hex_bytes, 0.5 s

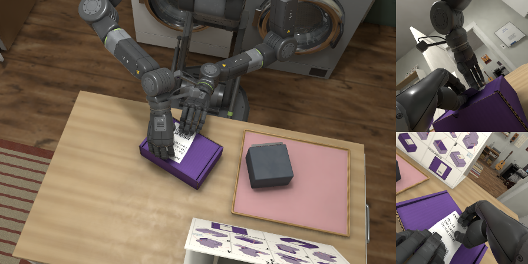R -29 1088 543, 14 99 -1, -5 -1 -100, 19, tips 16 29 124, 21 64 125, 4 62 124, -12 64 121, -27 67 109. L 9 1084 602, -27 50 -82, 16 87 47, 0, tips 14 -42 124, 21 -52 124, 4 -54 125, -12 -51 121, -27 -52 109. Base. Camera 1988, 4 87 48, 100 -5 0

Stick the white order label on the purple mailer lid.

802805803800800800CB07FA7CA80C80081C80780281480D8008008008008008007FC800805800800800FCD7F38F68588087898247F678F82C8027D07FF8017E4800800800800
